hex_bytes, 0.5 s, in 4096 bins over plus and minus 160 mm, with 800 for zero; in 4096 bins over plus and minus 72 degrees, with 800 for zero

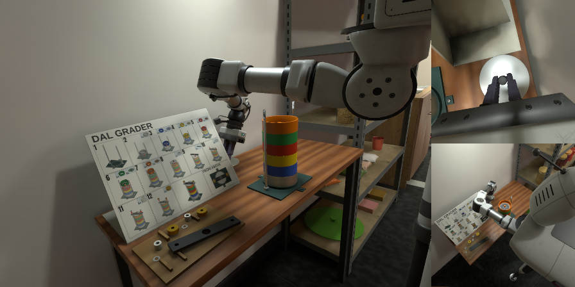R 11 357 929, -34 90 -29, -67 -1 74, 17. Base. Camera 407, -3 30 95, 100 9 0

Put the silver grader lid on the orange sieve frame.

A3E79A3438047FE7F4FF0800800800
